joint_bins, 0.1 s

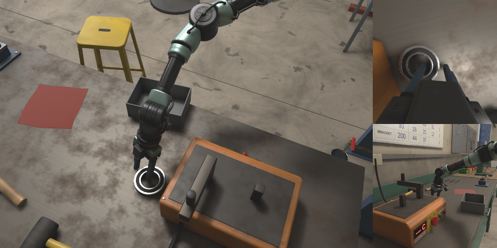R joints 4 76 -108 49 -96 54 -155, 620 221 17, 24 11 -96, 43 -90 0, 46. Torso joints 674. Camera 670 677 867, -23 -55 -80, -94 35 3

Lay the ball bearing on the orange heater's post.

128 128 128 128 128 128 128 19 128
